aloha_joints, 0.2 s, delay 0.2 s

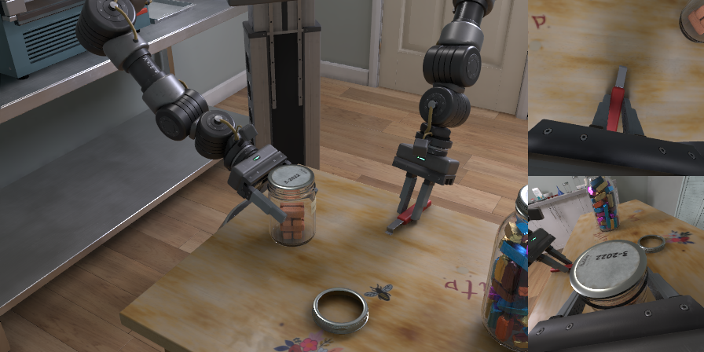R joints 71 34 -120 81 19 -10 -96, 684 -143 79, 69 61 -41, 66 -75 0, 88. L joints 82 10 -126 59 -28 10 94, 678 85 17, 25 -35 -90, -82 -57 0, 21. Torso joints 735. Camera 1579 -338 705, -84 13 -53, 18 98 -4
[1.436, 0.169, -2.193, 1.022, -0.489, 0.180, 1.648, 0.19, 1.248, 0.591, -2.093, 1.414, 0.333, -0.166, -1.677, 0.80, 0.735]

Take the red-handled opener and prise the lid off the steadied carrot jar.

[1.527, 0.164, -2.175, 1.076, -0.544, 0.243, 1.601, 0.00, 1.248, 0.592, -2.093, 1.414, 0.333, -0.166, -1.678, 0.69, 0.735]
